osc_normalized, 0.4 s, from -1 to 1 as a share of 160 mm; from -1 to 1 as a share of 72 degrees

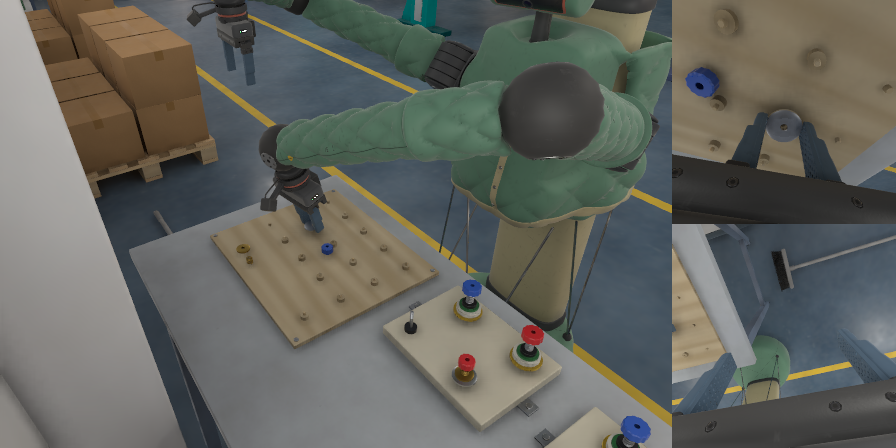R 645 -369 1090, 0 0 -100, 0 -100 0, 110. L 651 -36 855, -27 -4 -96, 18 -98 -1, 36. Camera 1048 765 1497, -40 -70 -59, -86 52 -3

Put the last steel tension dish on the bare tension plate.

[-0.003, 0.001, 0.002, 0.000, 0.000, 0.000, -1.00, 0.000, 0.312, 0.331, 0.006, -0.026, 0.004, 0.41]
